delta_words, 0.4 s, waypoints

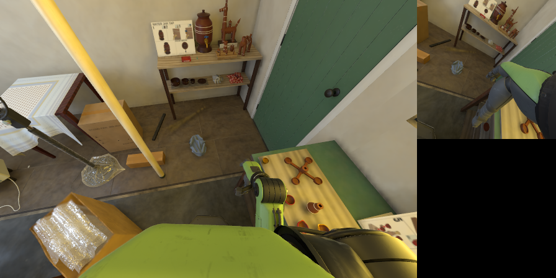R 159 601 208, -1 100 0, 3 0 100, 96, tips 15 -12 123, 23 106 124, 6 106 125, -10 40 66. Base. Camera 1584, 0 83 56, 100 0 0

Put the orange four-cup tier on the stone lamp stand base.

R right 0t500500500i499500500m499500500r500499501 B595500500
